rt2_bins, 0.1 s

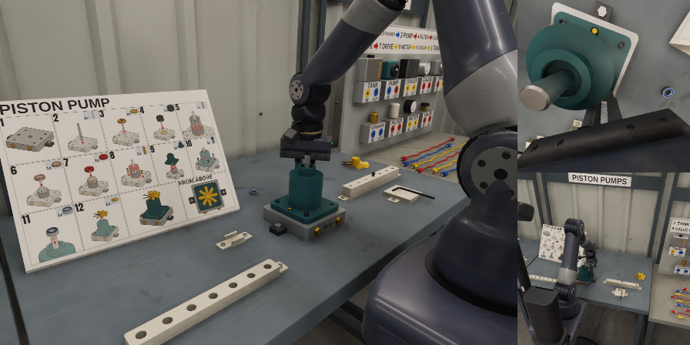R 449 -38 56, 0 0 -100, 82 57 0, 13. Base. Camera -19 519 352, 70 -62 -34, -66 -75 1

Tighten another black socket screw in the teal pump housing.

0 128 129 128 128 128 170 224 128 128 128
